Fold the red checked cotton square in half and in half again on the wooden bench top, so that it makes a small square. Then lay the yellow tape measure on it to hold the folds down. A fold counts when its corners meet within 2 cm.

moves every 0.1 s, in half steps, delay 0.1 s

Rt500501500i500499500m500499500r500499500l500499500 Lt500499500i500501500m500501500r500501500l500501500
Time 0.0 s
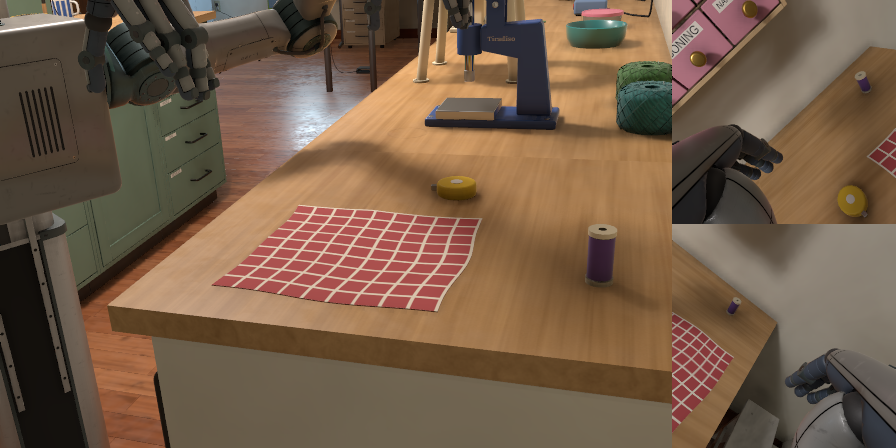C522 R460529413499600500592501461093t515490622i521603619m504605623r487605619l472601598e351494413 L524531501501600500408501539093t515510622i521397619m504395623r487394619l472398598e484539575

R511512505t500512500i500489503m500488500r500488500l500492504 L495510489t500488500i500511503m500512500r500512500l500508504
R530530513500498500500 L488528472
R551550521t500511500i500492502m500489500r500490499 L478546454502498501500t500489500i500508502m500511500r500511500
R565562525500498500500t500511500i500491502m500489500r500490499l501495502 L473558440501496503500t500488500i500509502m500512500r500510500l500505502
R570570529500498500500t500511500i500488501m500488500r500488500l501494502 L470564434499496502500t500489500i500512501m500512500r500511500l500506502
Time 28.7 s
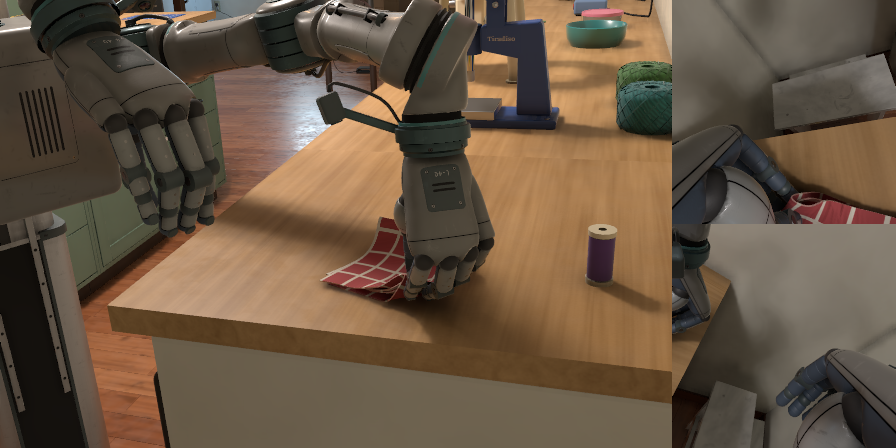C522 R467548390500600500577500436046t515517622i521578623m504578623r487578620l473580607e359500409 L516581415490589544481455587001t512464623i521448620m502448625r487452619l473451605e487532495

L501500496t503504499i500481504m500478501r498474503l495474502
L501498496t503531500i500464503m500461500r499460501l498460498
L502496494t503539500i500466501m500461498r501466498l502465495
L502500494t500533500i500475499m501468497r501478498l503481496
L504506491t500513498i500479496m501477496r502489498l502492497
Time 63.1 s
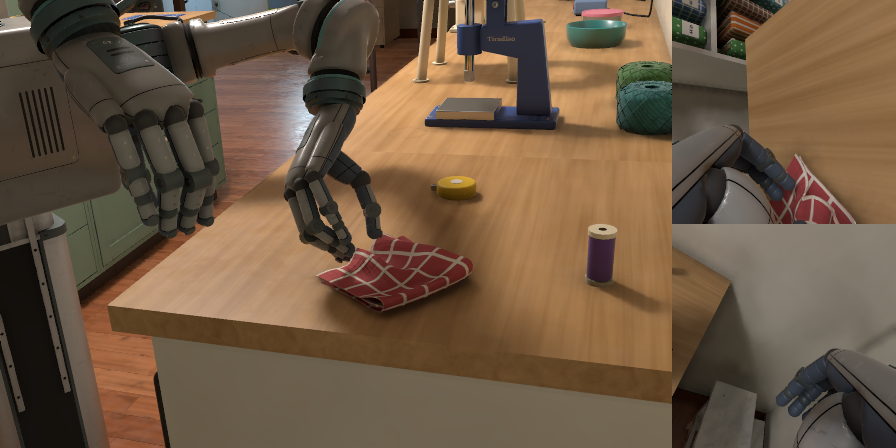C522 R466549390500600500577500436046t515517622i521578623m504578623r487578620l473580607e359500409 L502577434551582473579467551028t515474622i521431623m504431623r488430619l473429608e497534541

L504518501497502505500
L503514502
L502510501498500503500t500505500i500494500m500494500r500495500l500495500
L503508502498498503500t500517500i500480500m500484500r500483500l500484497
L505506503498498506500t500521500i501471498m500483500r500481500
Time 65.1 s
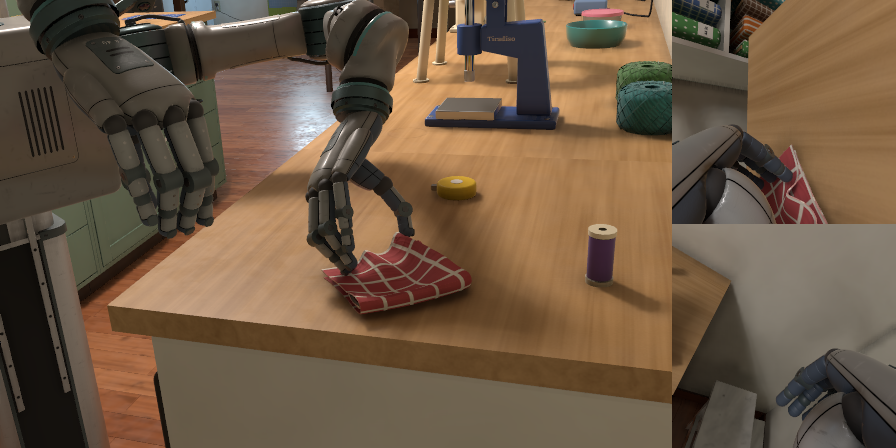C522 R466549390500600500577500436046t515517622i521578623m504578623r487578620l473580607e359500409 L506579437544584469581477554065t515496622i522421623m504409623r488410620l472409604e497538546

hold
Li500499500
Li500497500
Li500496500
Li500496500
Li500495499
L501502498i500494499
L500496500
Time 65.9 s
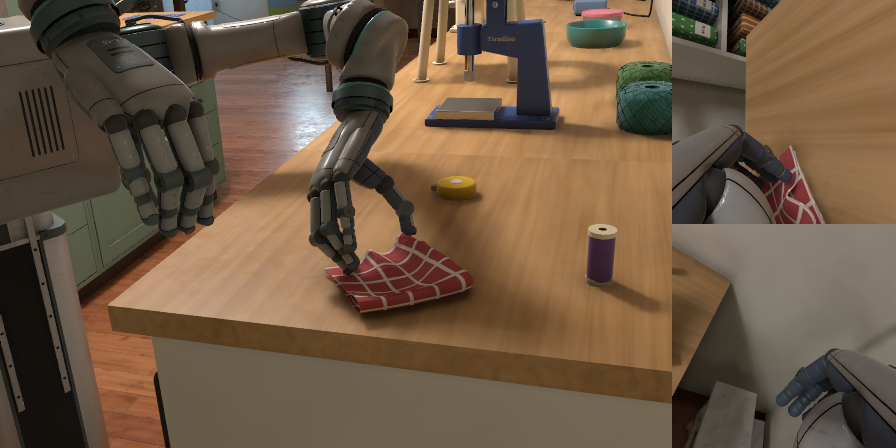C522 R466548390500600500577500436046t515517622i521578623m504578623r487578620l473580607e359500409 L506579437545584470581476554065t515496622i521422623m504409623r488410620l472409604e497538546

L500488500503500499500t500493500i500510501m500506501r500505500l501505502
L499482497506502502500t500487499i500515500m500512500r500511500l501511503
L499478494509506504500t500487500i500511500m500512500r500511500l500511503
L497482493511508505500t500491500i500506500m500512500r500511500l500510502
L499488494511508505500t500495500i500503500m500512500r500512500l500509501
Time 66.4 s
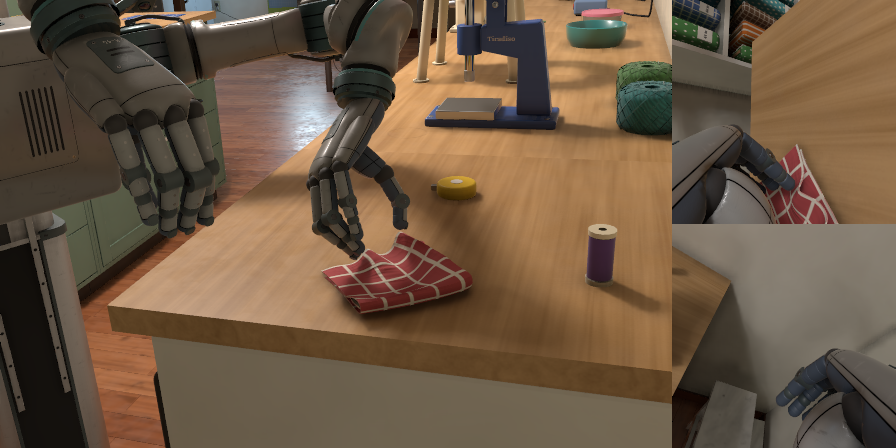C522 R466549390500600500577500436046t515517622i521578623m504578623r487578620l473580607e359500409 L506576437544586472582475551045t515485622i521431623m504419623r488419620l472418606e497536543

L499492494511508505500t500496500m500512500r500512500l500510501
L496492495512508503500t500494500m500506500r500506500l500508501
L496492495512508503500t500493500m500504500r500504500
L497494493511508505500t500493498i500504499m500503499
L497496493511508505500t502479493i500512497m500507498
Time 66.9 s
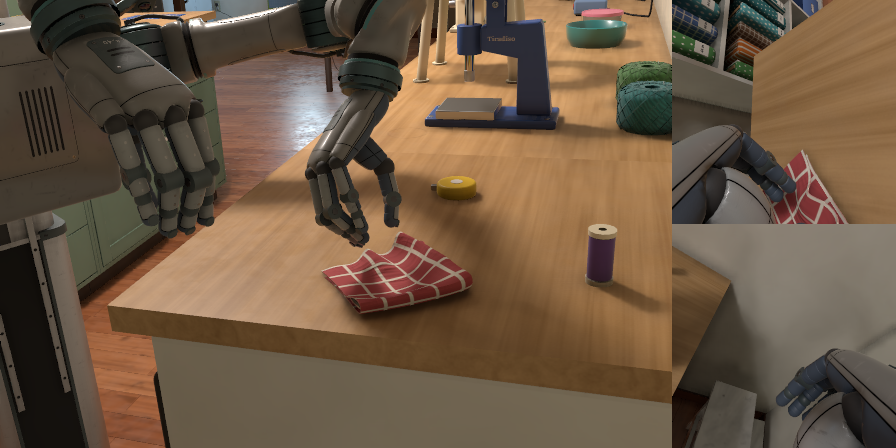C522 R466549390500600500577500436046t515517622i521578623m504578623r487578620l473580607e359500409 L505573435538590479587473541026t515475622i521434623m504433623r488432620l472431608e498533536

L497498493511508505500t500495499i500502500m500501500
L497500493511508505500t501489497i500504499m500503499
L496502495511508505500t499508503i500492501m500496501
L498504496512508503500i500494501
L499506494512508503500t499508503
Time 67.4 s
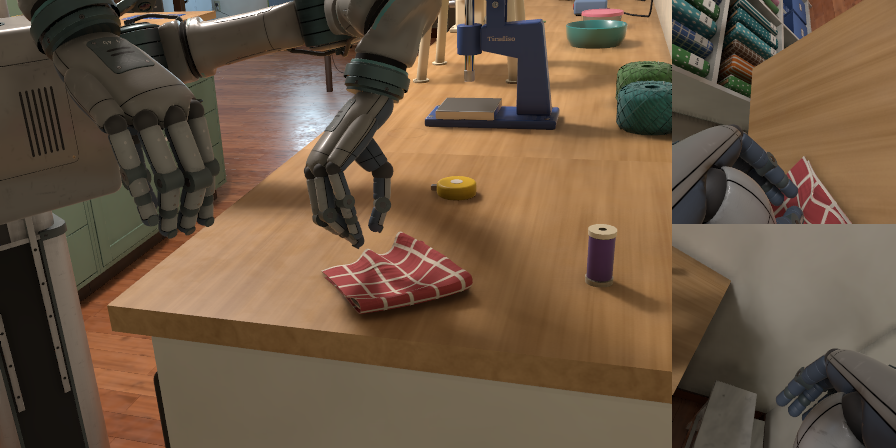C522 R467549390500600500577500436046t515517622i521578623m504578623r487578620l473580607e359500409 L504573434532594486591474531014t516465620i521438622m504436622r488433620l472432608e497531528

L497508493511508505500
L497508493511508505500
L497508493511508505500
L498508496511508505500
L499506497
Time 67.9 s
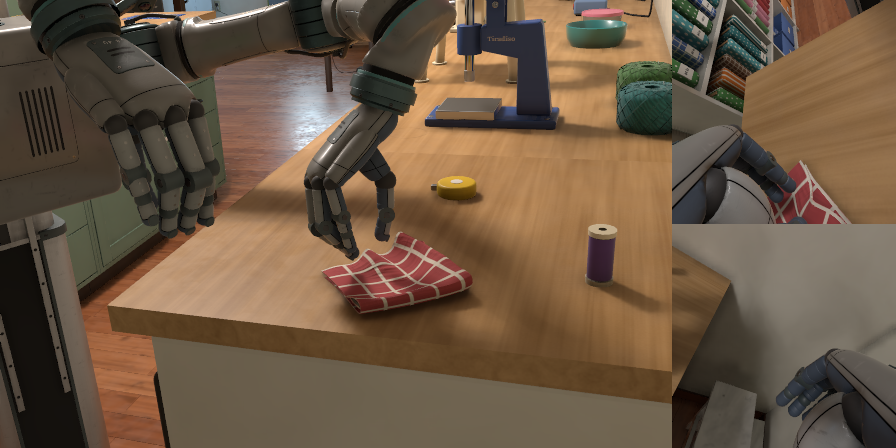C522 R467549390500600500577500436046t515517622i521578623m504578623r487578620l473580607e359500409 L504575433527596494594475522023t515471622i521434623m504434623r488433620l472432608e496530520

hold
hold
hold
L497510501501498496500
L497520501502496494500
L497522501499496497500
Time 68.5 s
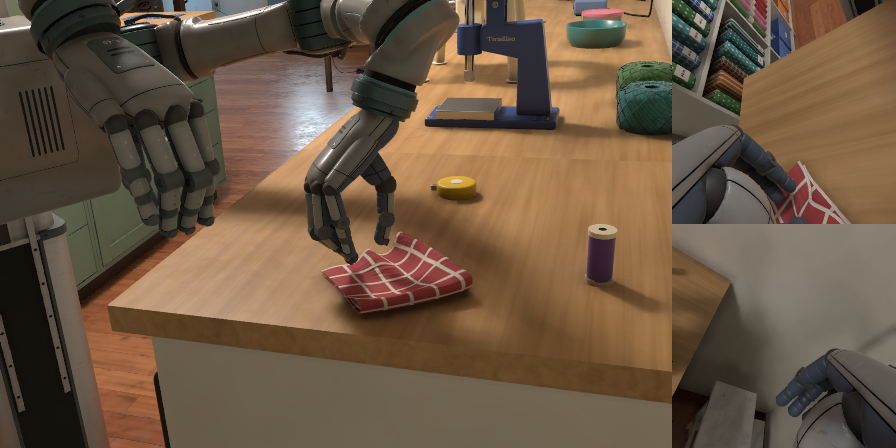C522 R467549390500600500577500436046t515517622i521578623m504578623r487578620l473580607e359500409 L504577433527596496595474520023t515471622i521434623m504434623r488433620l472432608e496530518

L500520500498496499500t500505500i500495500m500495500r500495500l500495500
L500516500499496502500t500517500i500483500m500484500r500483500l500486498
L502510501497498505500t500522500i500477499m500480500r500481500l499481496
L502508501497500508500i500474499m500479500l500485497
L504510501500500507500i501477498m500483500r500491499l500492498
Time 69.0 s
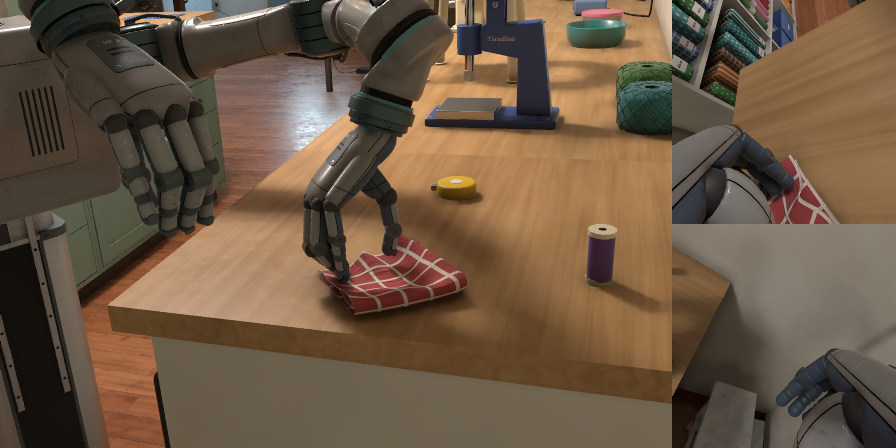C522 R466548390500600500577500436046t515517622i521578623m504578623r487578620l473580607e359500409 L503580433527596495594475524046t515485622i521426623m504422623r488419620l472419607e496532519

L507512500500498507500i501481497m500487499l501496499e503518499
L507512500499498504500i501486497e503514499
L508512503499498504500r500499500
L506510502501498503500t500495500i500499500m500501501r500502500l500501501
L506508502501498503500t501487499i500508502m500506501
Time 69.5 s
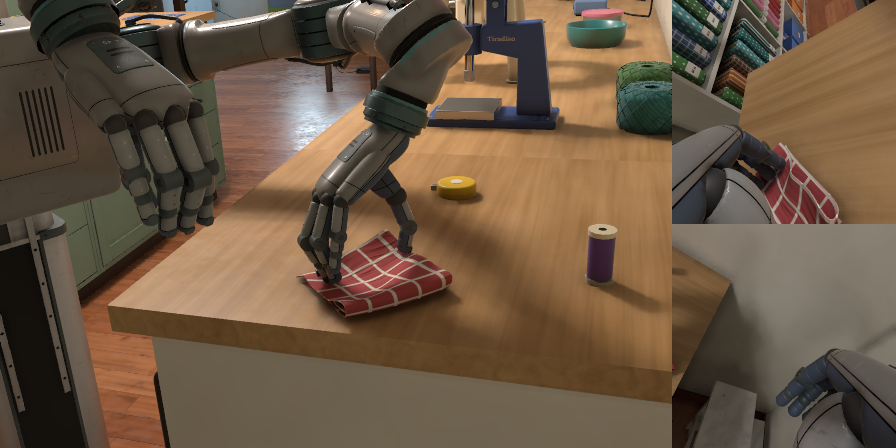C522 R466549390500600500577500436046t515517622i521578623m504578623r487578620l473580607e359500409 L504580433520598494595482525074t515494622i521403621m504406622r488411619l472410604e497534520

L509508501t501478497i500515502m500510501
L511508502502498501500t502474495i500517502m500511500
L511506502501498503500t501483497i500513501m500509500r500502500l500502501
Lt499521503i500497500m500497501r500498500l500498499
L508506503501500498500t498527504i501493500m500494501l500498499
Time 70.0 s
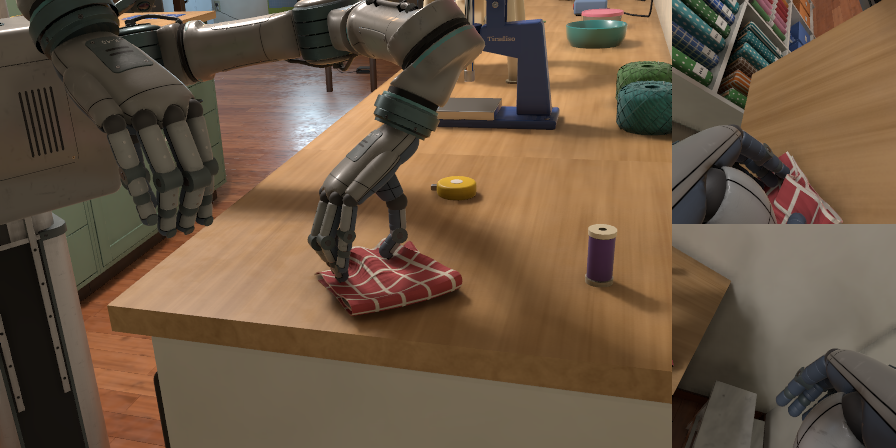C522 R466548390500600500577500436046t515517622i521578623m504578623r487578620l473580607e359500409 L506581433516598493595486527035t517467618i521417623m504417622r488413619l472412605e497535520

L506504502503500495500i501491499
L504504501503498492500m500495500
L504502501503498492500i501495499
L506502502503500492500
L504502501504500491500m500498500
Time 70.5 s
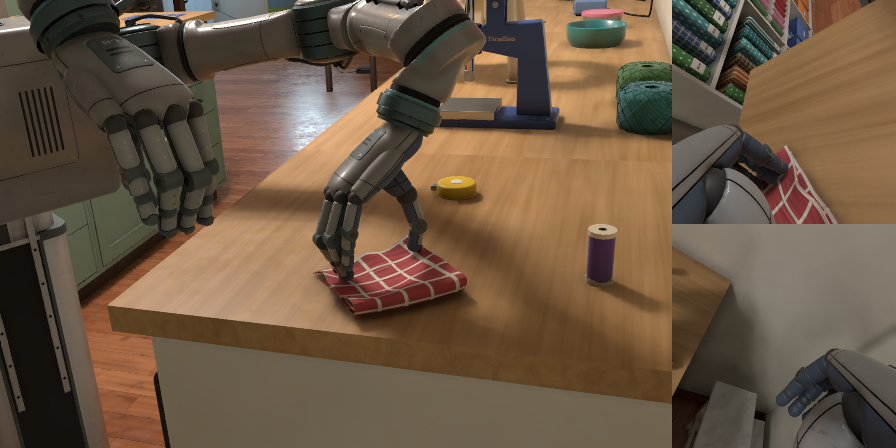C522 R466548390500600500577500436046t515517622i521578623m504578623r487578620l473580607e359500409 L507580434520598495594483528068t515493622i521410623m504411623r488411619l472410604e497534520

L503502502504500491500i500499500
L503502502504500491500
L506502502503498492500i500501500
Lm500502501
Li500502501
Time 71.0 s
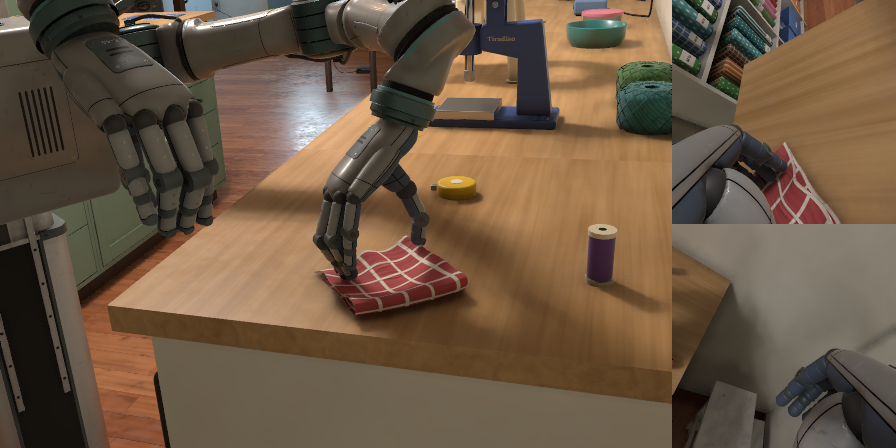C522 R466548390500600500577500436046t515517622i521578623m504578623r487578620l473580607e359500409 L508579434526596497593476528071t515494622i521408622m504408622r488411619l472410604e496532520

Li500503501m500503501
hold
L504502501t500504500i500498500m500498500r500496500l500497499
L504484501501496498500
L503462502500490500500i500496499m500497500l500497499
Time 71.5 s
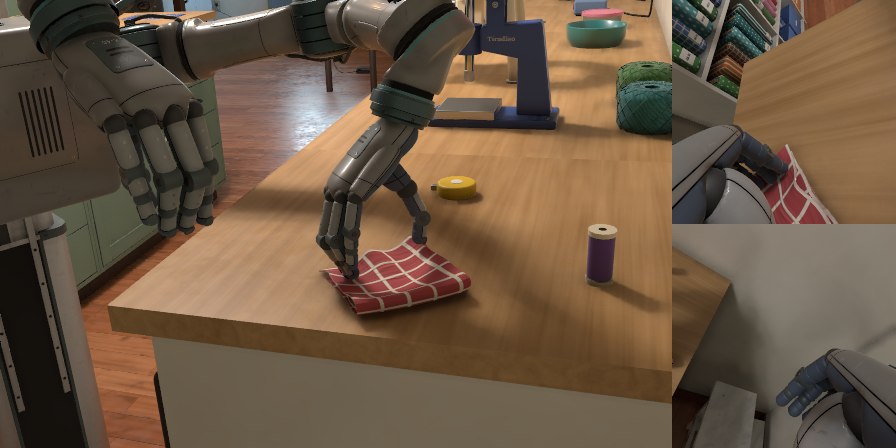C522 R466549390500600500577500436046t515517622i521578623m504578623r487578620l473580607e359500409 L508579434527596497593475528070t515495622i521410623m504410623r488410619l472410604e496532520

L507440515499486502500i500498500m500498500l500499500
L514434529498482503500m500499500
L514456529497474505500i500501500e502492540
L512484525497466505500e506504538
L515500527497464505500
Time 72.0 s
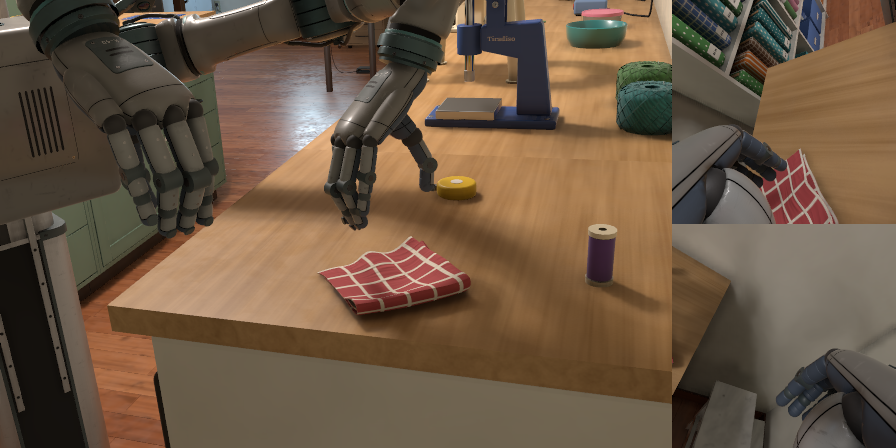C522 R466548390500600500577500436046t515517622i521578623m504578623r487578620l473580607e359500409 L511566439525597499588478543076t514498622i521407622m504407623r488407619l472407603e496528526

L518500534495464507500
L519500542495464507500
L522500546495464507500
L523502547495464507500
L524502546497464505500
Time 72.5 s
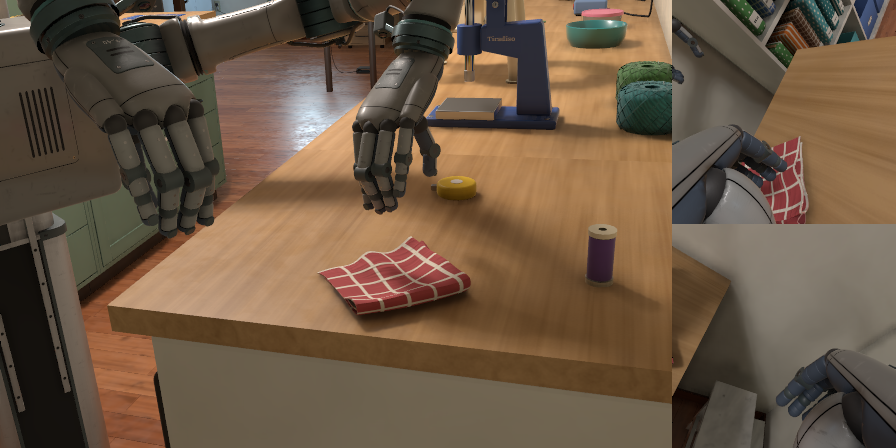C522 R466549390500600500577500436046t515517622i521578623m504578623r487578620l473580607e359500409 L515566448520598503571484568076t514498622i521408622m504407623r488407619l472407603e496530541

L523500547497466505500
L523500547495464507500
L525500549495464507500
L525502549497464508500
L525502549495464507500
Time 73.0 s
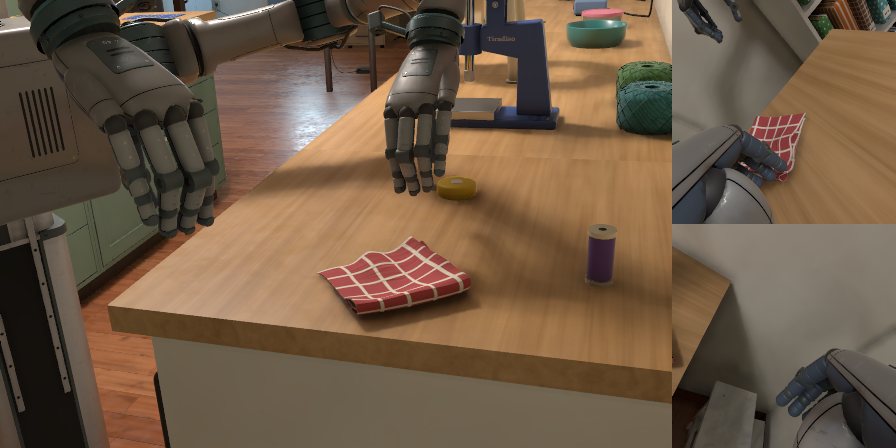C522 R466549390500600500577500436046t515517622i521578623m504578623r487578620l473580607e359500409 L521567461513599504545491589076t514498622i521408622m504407623r488407619l472407603e494534556

L523502547497464505500
L521500544497464505500
L519500540495464507500
L514500529495466507500
L512502525497466505500
